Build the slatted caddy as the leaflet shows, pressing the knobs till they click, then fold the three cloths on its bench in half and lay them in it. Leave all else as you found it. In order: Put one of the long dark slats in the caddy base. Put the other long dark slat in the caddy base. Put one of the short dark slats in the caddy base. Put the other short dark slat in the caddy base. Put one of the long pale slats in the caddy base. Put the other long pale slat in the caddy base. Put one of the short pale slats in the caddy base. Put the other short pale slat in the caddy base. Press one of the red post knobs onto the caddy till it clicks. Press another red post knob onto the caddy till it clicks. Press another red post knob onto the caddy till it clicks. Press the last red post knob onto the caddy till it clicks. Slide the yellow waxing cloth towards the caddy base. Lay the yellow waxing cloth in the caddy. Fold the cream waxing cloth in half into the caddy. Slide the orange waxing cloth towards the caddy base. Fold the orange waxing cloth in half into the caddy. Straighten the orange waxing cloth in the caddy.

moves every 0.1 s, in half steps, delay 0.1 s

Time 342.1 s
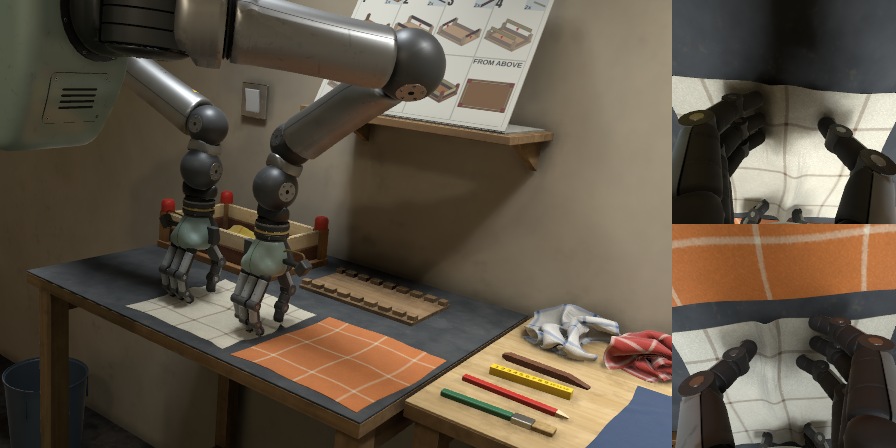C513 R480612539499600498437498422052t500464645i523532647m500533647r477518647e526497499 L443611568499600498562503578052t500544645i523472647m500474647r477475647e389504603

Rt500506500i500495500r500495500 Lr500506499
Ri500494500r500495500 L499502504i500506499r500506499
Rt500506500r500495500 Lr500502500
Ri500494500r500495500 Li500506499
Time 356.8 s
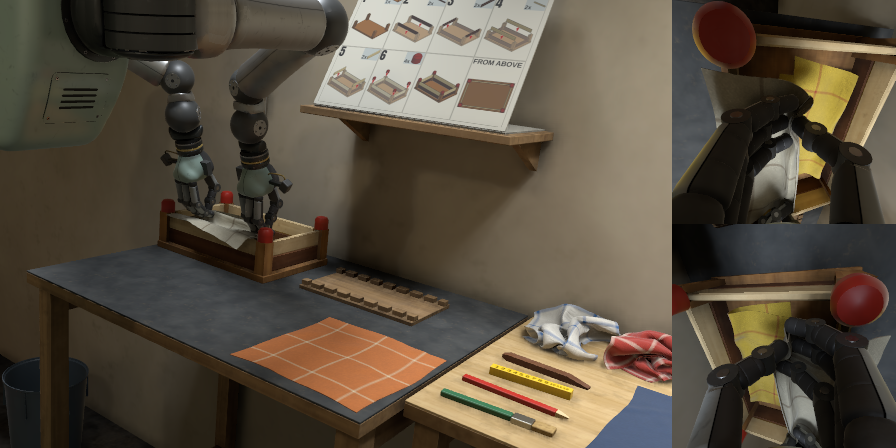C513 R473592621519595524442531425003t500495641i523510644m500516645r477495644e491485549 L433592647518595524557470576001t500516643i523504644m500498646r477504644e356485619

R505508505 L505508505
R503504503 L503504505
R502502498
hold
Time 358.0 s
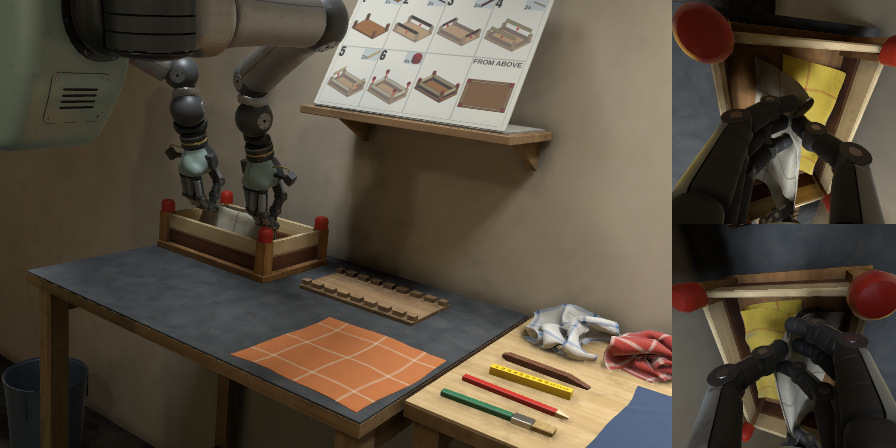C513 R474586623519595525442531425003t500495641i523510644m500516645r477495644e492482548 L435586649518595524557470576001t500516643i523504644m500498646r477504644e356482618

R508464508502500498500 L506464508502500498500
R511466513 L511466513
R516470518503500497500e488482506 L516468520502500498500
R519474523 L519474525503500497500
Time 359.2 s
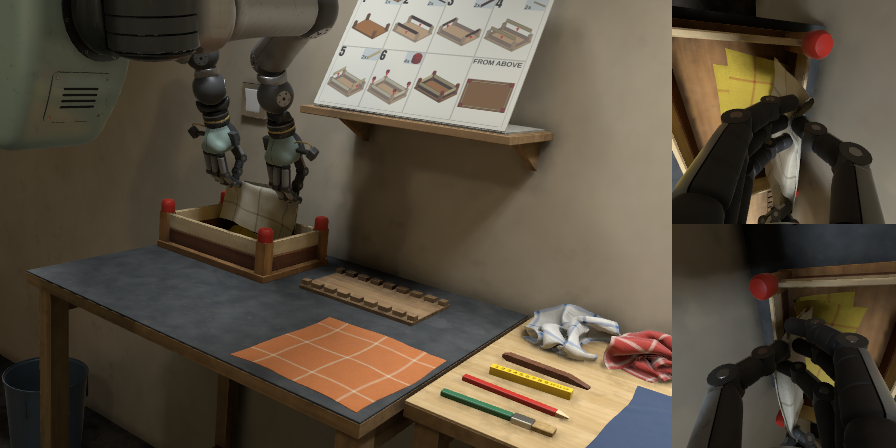C513 R485575638522593528443536426003t500495641i523510644m500516645r477495644e487478551 L446576664521594528556465575001t500516643i523504644m500498646r477504644e366480616

hold
L500498500
hold
hold
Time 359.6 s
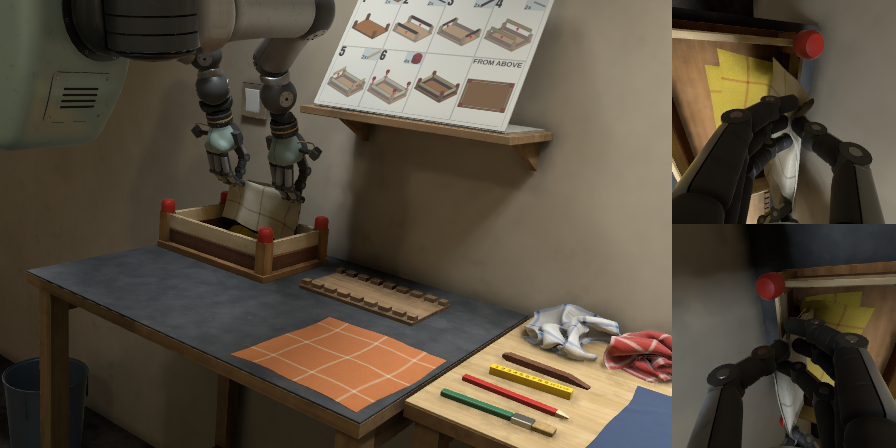C513 R486575640522593528444536426003t500495641i523510644m500516645r477495644e486479552 L447575666521594528556465575001t500516643i523504644m500498646r477504644e368480615

hold
hold
hold
hold
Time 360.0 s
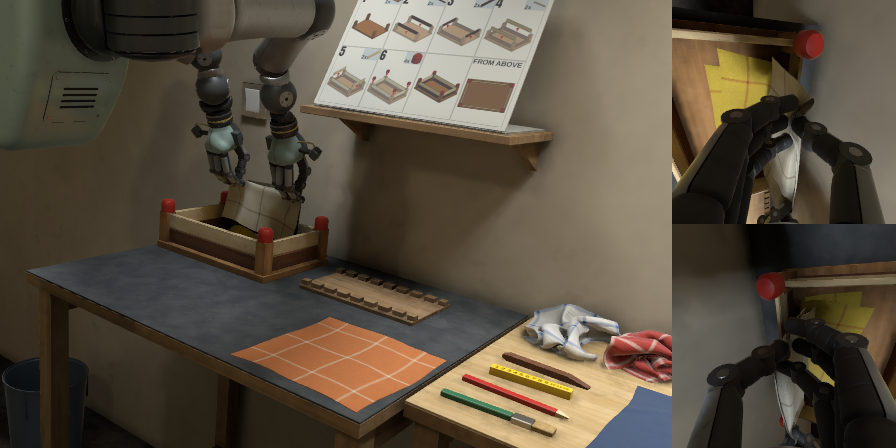C513 R486575640522593528444536426003t500495641i523510644m500516645r477495644e486479552 L447576666521594528556465575001t500516643i523504644m500498646r477504644e368480615

hold
hold
hold
hold
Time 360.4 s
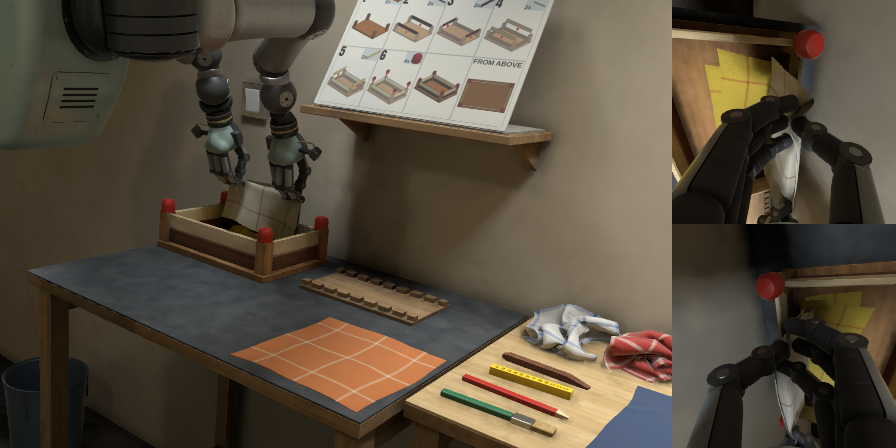C513 R486575640522593528444536426003t500495641i523510644m500516645r477495644e486479552 L447576666521594528556465575001t500516643i523504644m500498646r477504644e368480615

hold
hold
hold
hold
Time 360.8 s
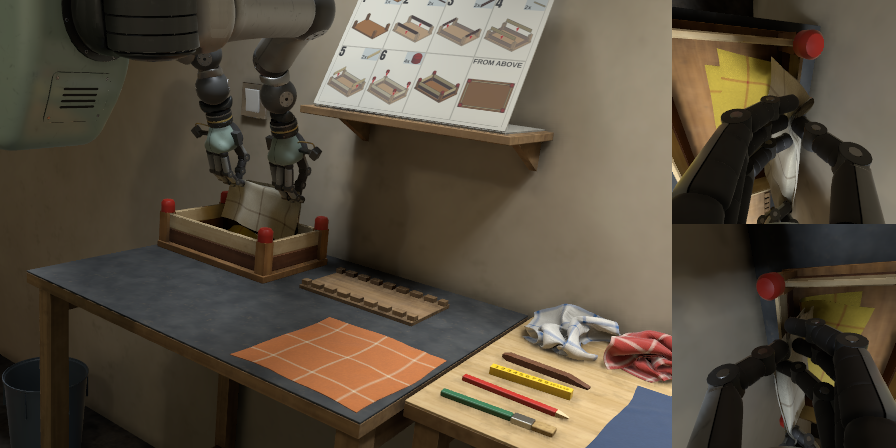C513 R486575640522593528444536426003t500495641i523510644m500516645r477495644e486479552 L447575666521594528556465575001t500516643i523504644m500498646r477504644e368480615

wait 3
R502496500 L500496500
R505494503 L503494503
R507494506 L505494507
R508492508500502502500 L506492510500500502500
R506492508 L508492508
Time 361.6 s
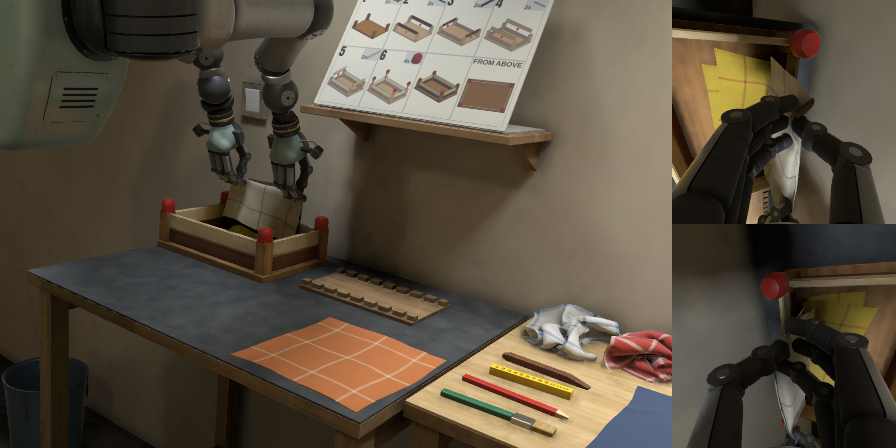C513 R487574641522593528443536426003t500495641i523510644m500516645r477495644e485479553 L448575667521594528556465575001t500516643i523504644m500498646r477504644e370481614

R506492508498500500500 L506492508
R505494505 L503494505498500500500
R503496503500500500500 L502494502
L500496500
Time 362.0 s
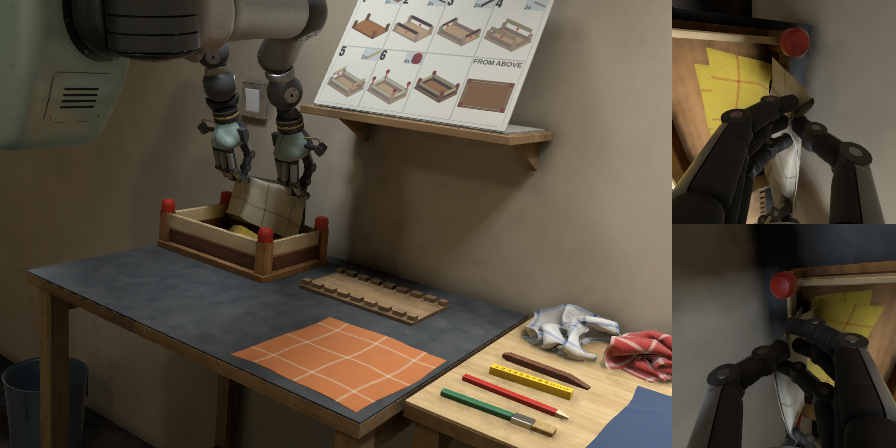C513 R489573643522594527443535426003t500495641i523510644m500516645r477495644e482480554 L450574669521594527557466575001t500516643i523504644m500498646r477504644e373481613

hold
hold
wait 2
R499496496 L497498497
hold
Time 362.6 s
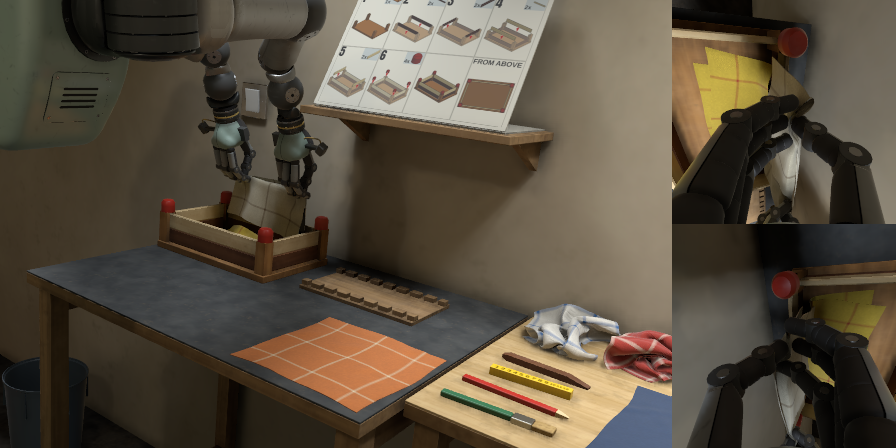C513 R489573644522594527443535426003t500495641i523510644m500516645r477495644e482480554 L450573669521594527557466575001t500516643i523504644m500498646r477504644e373481613

hold
hold
R497502493 L495502495
R495506493 L494506492
R494508490 L492508492
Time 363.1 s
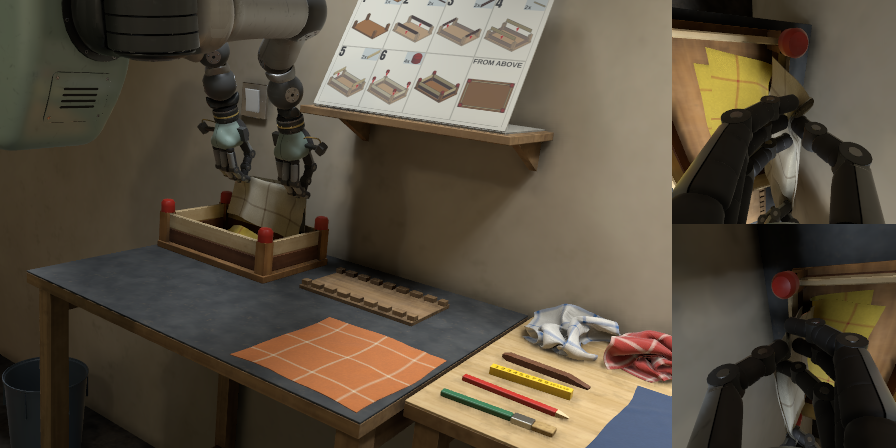C513 R489574643522594527443535426003t500495641i523510644m500516645r477495644e483480554 L449574669521594527557466575001t500516643i523504644m500498646r477504644e372481613

R492510488500500502500 L492510490500500502500
R493510484 L491510486
R491508484498500502500 L489508483498500502500
R489508483 L488508483498500502500
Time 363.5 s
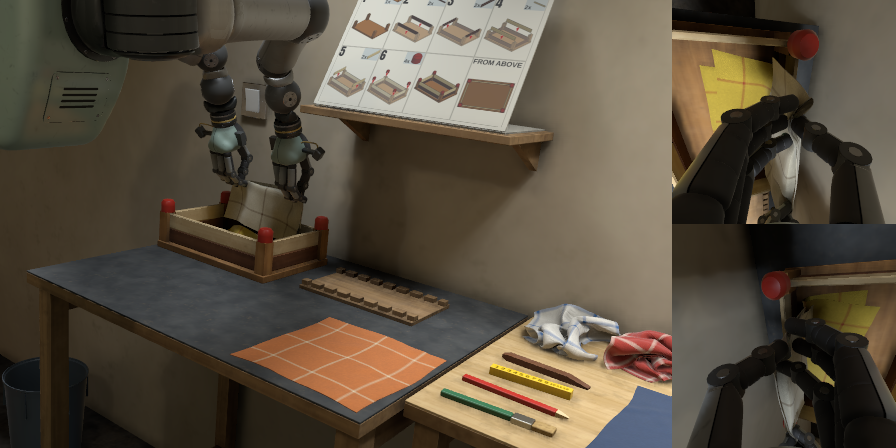C513 R487576641521594527443534425003t500495641i523510644m500516645r477495644e484480553 L448576667520594526557467575001t500516643i523504644m500498646r477504644e371482614

R489510485498500502500 L487508485
R492510488 L490510490498500502500
R496510491498500502500 L495510493
R499512494 L499510496
